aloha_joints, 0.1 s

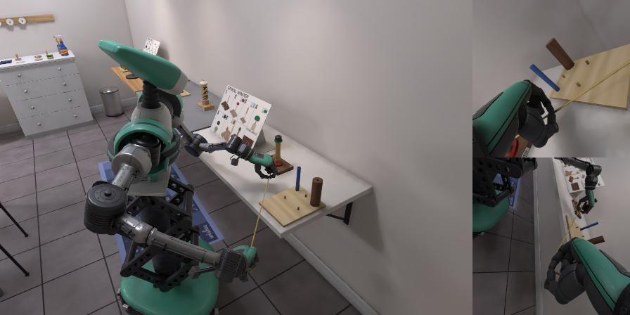R joints 83 104 -96 90 141 -69 -123, 348 -510 59, 30 4 -95, 9 99 7, 0, tips 18 40 107, 19 53 109, 7 45 63, -10 43 56, -22 42 51. L joints 30 15 -47 114 -5 -73 34, 507 -26 58, 31 -4 -95, -90 30 -30, 0, tips 18 -39 107, 19 -52 109, 6 -44 73, -10 -40 65, -22 -39 59. Torso joints 231. Base. Camera 299 -1115 840, 5 85 -52, 100 -8 -4
[0.528, 0.257, -0.818, 1.993, -0.091, -1.276, 0.599, 0.00, 0.018, -0.039, 0.107, 0.019, -0.052, 0.109, 0.006, -0.044, 0.073, -0.010, -0.040, 0.065, -0.022, -0.039, 0.059, 1.455, 1.822, -1.680, 1.567, 2.458, -1.204, -2.146, 0.00, 0.018, 0.040, 0.107, 0.019, 0.053, 0.109, 0.007, 0.045, 0.063, -0.010, 0.043, 0.056, -0.022, 0.042, 0.051, 0.231, 0.000, 0.000, 0.000]

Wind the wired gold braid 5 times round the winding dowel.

[0.529, 0.254, -0.819, 1.995, -0.093, -1.280, 0.599, 0.00, 0.019, -0.048, 0.101, 0.021, -0.042, 0.102, 0.006, -0.044, 0.070, -0.010, -0.040, 0.061, -0.021, -0.040, 0.056, 1.455, 1.822, -1.681, 1.565, 2.457, -1.205, -2.148, 0.00, 0.019, 0.052, 0.099, 0.021, 0.041, 0.101, 0.007, 0.045, 0.063, -0.010, 0.043, 0.056, -0.021, 0.041, 0.052, 0.231, 0.000, 0.000, 0.000]
